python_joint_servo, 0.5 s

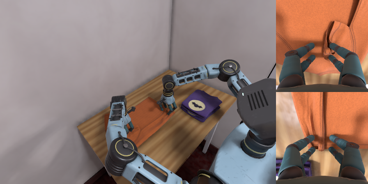R joints 120 24 -121 86 120 -76 49, 508 -106 25, -2 0 -100, 100 5 -2, 36, tips 19 -26 131, 19 26 131, -19 27 131, -19 -26 131. L joints 113 28 -118 71 115 -82 39, 569 189 24, -1 0 -100, -100 -5 1, 37, tips 19 26 131, 19 -26 131, -19 -26 131, -19 26 131. Torso joints 466. Base. Camera 66 417 737, 64 -44 -63, -62 -78 -9
right.servo_j([2.088, 0.414, -2.114, 1.510, 2.087, -1.324, 0.848])
right.gripper.move(0.036)
right.move_thumb(0.019, -0.026, 0.131)
right.move_index(0.019, 0.026, 0.131)
right.move_middle(-0.019, 0.027, 0.131)
right.move_ring(-0.019, -0.026, 0.131)
left.servo_j([1.968, 0.493, -2.067, 1.235, 2.009, -1.427, 0.674])
left.gripper.move(0.037)
left.move_thumb(0.019, 0.026, 0.131)
left.move_index(0.019, -0.026, 0.131)
left.move_middle(-0.019, -0.026, 0.131)
left.move_ring(-0.019, 0.026, 0.131)
torso.move(0.466)
base.move(0.000, 0.000, 0.000)

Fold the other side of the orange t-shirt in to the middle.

right.servo_j([2.063, 0.390, -2.107, 1.443, 2.079, -1.329, 0.813])
right.move_middle(-0.019, 0.026, 0.131)
left.servo_j([1.933, 0.433, -2.064, 1.103, 2.015, -1.430, 0.612])
left.gripper.move(0.036)
left.move_thumb(0.019, 0.027, 0.131)
